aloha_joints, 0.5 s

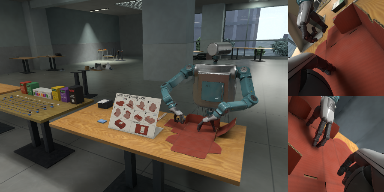R joints 62 37 -57 74 89 -49 -41, 607 -163 794, 9 16 -98, 51 84 18, 25, tips 16 19 106, 16 75 108, 6 43 74. L joints 60 17 -54 71 69 -62 -37, 570 41 764, 2 -1 -100, -32 95 -2, 96, tips 15 12 123, 21 -106 124, 4 -108 124. Torso joints 241. Base. Camera 1944 251 1451, -84 -46 -29, -47 88 -3
[1.047, 0.305, -0.951, 1.235, 1.196, -1.074, -0.649, 1.00, 0.015, 0.012, 0.123, 0.021, -0.106, 0.124, 0.004, -0.108, 0.124, 1.083, 0.640, -1.000, 1.289, 1.550, -0.853, -0.722, 0.26, 0.016, 0.019, 0.106, 0.016, 0.075, 0.108, 0.006, 0.043, 0.074, 0.241, 0.000, 0.000, 0.000]

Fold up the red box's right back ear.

[1.051, 0.291, -0.966, 1.198, 1.188, -1.086, -0.653, 1.00, 0.015, 0.012, 0.123, 0.021, -0.106, 0.124, 0.004, -0.108, 0.125, 1.170, 0.460, -0.919, 0.781, 1.688, -0.954, -1.117, 0.26, 0.016, 0.019, 0.106, 0.016, 0.075, 0.108, 0.006, 0.043, 0.074, 0.240, 0.000, 0.000, 0.000]
